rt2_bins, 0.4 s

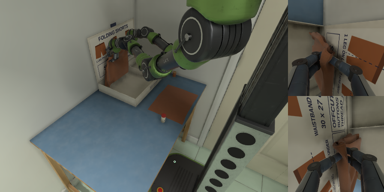R 773 -351 266, 59 0 -81, -81 0 -59, 1, tips 0 6 139, 12 24 146, -12 24 146. L 773 -152 265, 59 0 -81, 81 0 59, 2, tips 0 -9 139, 12 -28 145, -12 -28 145. Base. Camera 17 638 822, 38 -66 -65, -85 -52 2

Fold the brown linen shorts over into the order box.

0 128 128 128 128 128 128 255 128 128 128 128 128 128 128 128 128 128 128 128 128 128 128 255 128 128 128 128 128 128 128 128 128 128 128 128
